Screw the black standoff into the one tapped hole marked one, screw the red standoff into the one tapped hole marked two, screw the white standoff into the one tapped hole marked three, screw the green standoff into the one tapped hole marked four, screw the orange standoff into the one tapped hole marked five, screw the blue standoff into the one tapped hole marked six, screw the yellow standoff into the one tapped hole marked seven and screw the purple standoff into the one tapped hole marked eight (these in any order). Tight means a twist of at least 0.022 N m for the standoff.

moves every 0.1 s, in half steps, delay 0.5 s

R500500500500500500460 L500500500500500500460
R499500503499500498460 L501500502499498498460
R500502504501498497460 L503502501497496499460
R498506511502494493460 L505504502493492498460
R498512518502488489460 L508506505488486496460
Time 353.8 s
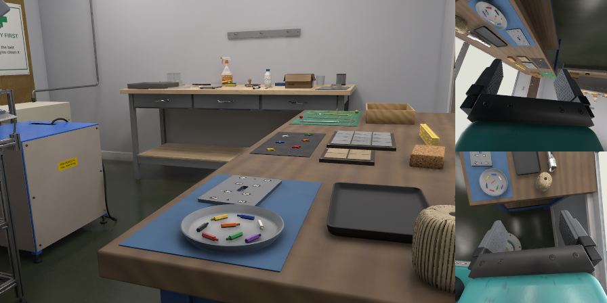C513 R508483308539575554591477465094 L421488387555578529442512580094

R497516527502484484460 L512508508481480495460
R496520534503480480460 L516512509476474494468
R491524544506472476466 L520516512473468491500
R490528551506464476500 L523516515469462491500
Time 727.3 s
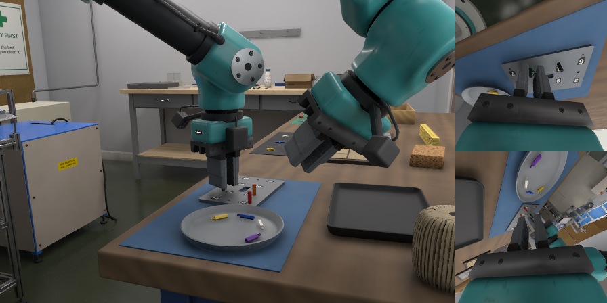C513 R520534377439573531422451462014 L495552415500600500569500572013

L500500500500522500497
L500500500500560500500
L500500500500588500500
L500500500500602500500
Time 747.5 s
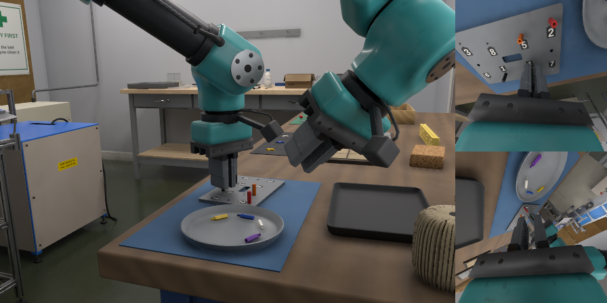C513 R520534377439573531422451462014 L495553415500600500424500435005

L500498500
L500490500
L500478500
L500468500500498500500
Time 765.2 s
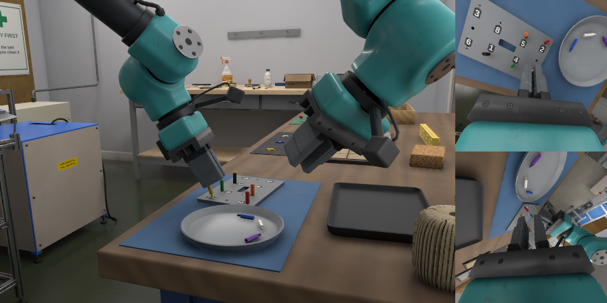C513 R520535377438573530422450462014 L491548407549587491483500402004

L495500498491566493500
L496500495502554499500
L499500496510538505500
L501496497508520503500
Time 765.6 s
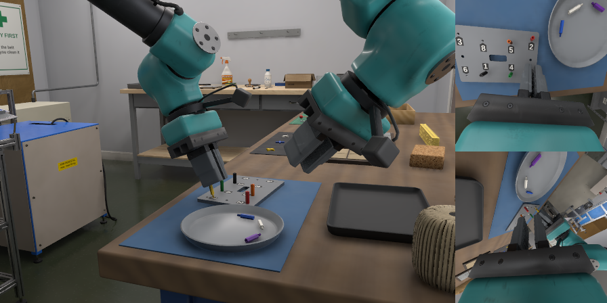C513 R520535377438573530422450462014 L492549405537588472440500420004

L500494500
L498494501
hold
hold
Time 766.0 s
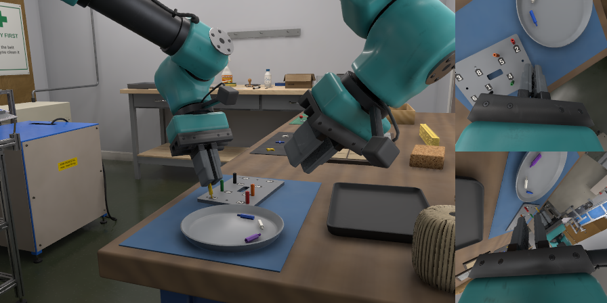C513 R520535377438573530422450462014 L490548405523584451410500457004

hold
hold
L500498500
L500494500501498502500
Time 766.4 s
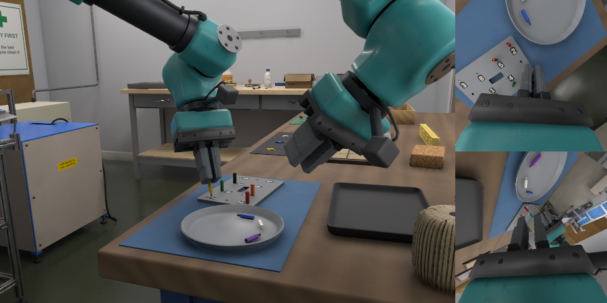C513 R520535377438573530422450462014 L490547405518586452406500465004

L500494500503488503500
L503496501505474502500
L503500503506452504500
L501502504506434504500
L501502504507422502500
L502502506504418499500
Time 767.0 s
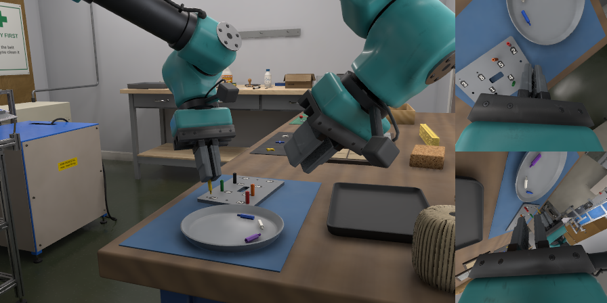C513 R520535377438573530422450462014 L490547405518587453407499463004

L502502506500422496500
L500500506497432493500
L500500504498452494500
L499500503499474496500
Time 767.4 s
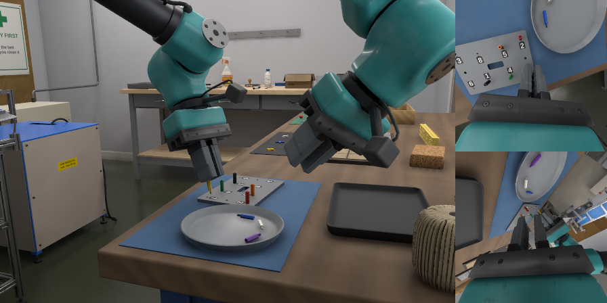C513 R520535377438573530422450462014 L490547405529589464424499435004

L500500500499490498500
hold
L500500500500500500500
hold
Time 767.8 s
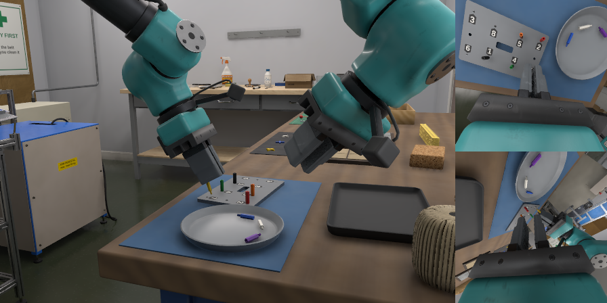C513 R520535377438573530422450462014 L491547406547587489476500403004

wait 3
L502502499500500506500
L503502501502500512500
L503502501505500519500
L503502501505500524500
L504502500503500520500
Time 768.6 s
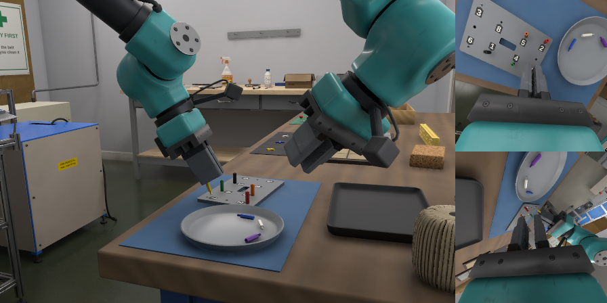C513 R520535377438573530422450462014 L491547407549587492484500401004

L503502501504500516500
hold
L500500500
hold
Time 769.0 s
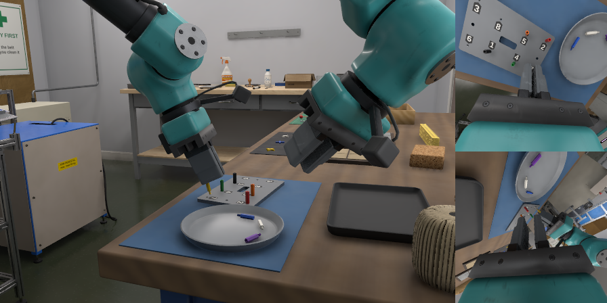C513 R520535377438573530422450462014 L491547407542591493484500401004

hold
hold
hold
hold
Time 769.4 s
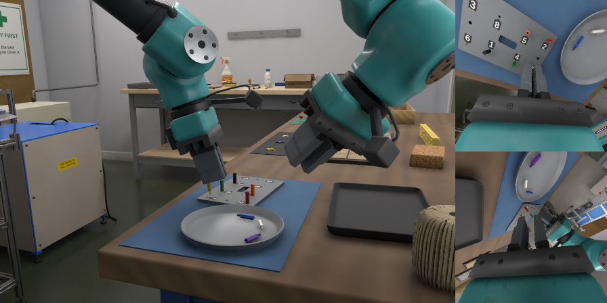C513 R520535377438573530422450462014 L492548407531595495484501401004

hold
L497502499498500501500
L496504500
L494504500
L497504499
hold
L503504501
L503502501
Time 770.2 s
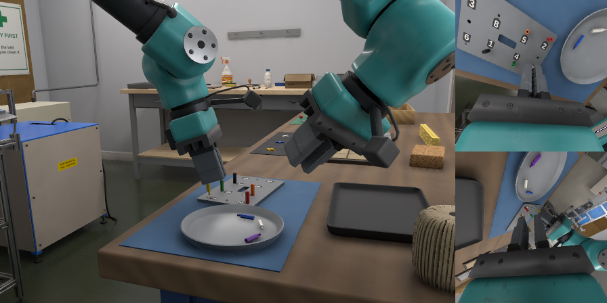C513 R520535377438573530422450462014 L491548407530595495484500401004

L504504499
L504502500
L500500500
hold
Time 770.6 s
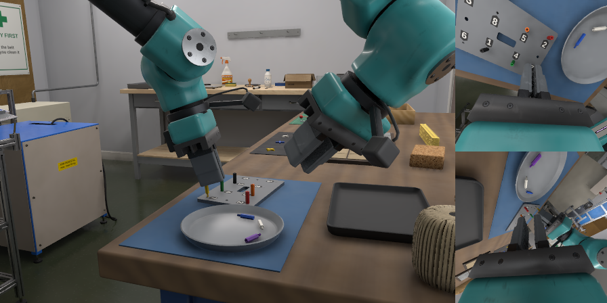C513 R520535377438573530422450462014 L491549407530595495484500401004

hold
L500500500
hold
hold
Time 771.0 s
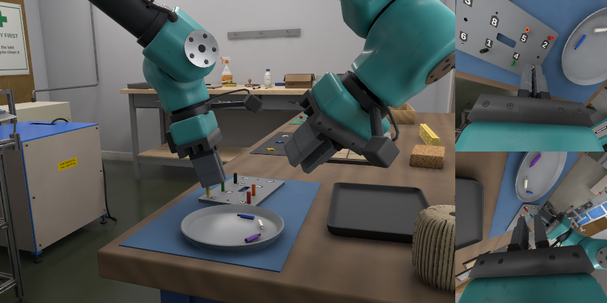C513 R520535377438573530422450462014 L491549407530595495484500401004

L500500500501502502500
L499502498503514507500
L499502498503530514500
L499502496503548514500
L498502494503560507500
L496500495495562491500
L493498498484560480500
